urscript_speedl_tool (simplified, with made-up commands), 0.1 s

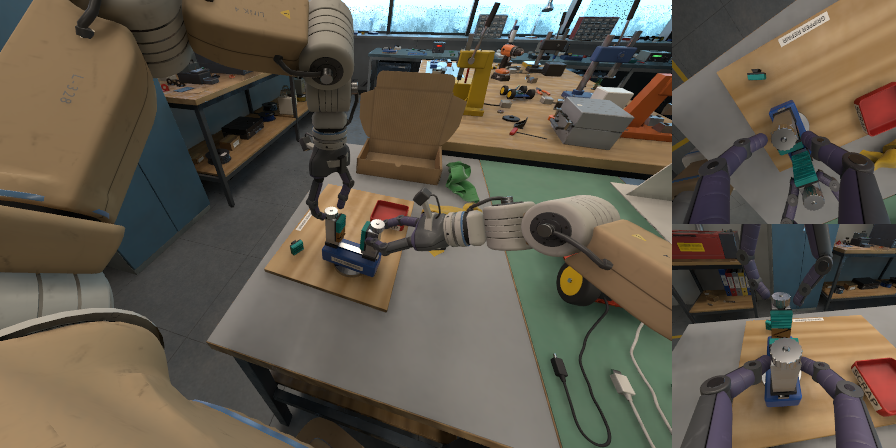R 85 366 378, -75 50 43, 50 0 87, 27, tips 0 -22 146, 0 22 147. L -11 330 424, 0 100 0, 72 0 70, 38, tips 0 28 146, 0 -27 146. Base. Head 34 41. Camera 499, 0 66 75, 100 0 0

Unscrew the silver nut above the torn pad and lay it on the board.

right: speedl(in_tool([0.000, 0.000, 0.000, 0.00, 0.00, 0.00]), a=5)
right: rq_move(233)
right: set_thumb([0.000, 0.086, -0.038])
right: set_index([0.000, -0.128, -0.049])
left: speedl(in_tool([0.000, 0.000, 0.000, 0.00, 0.00, 0.00]), a=5)
left: rq_move(194)
left: set_thumb([0.000, -0.030, 0.000])
left: set_index([0.000, 0.030, 0.000])
set_base([0.000, 0.000, 0.00])
set_head([0.00, 0.00])
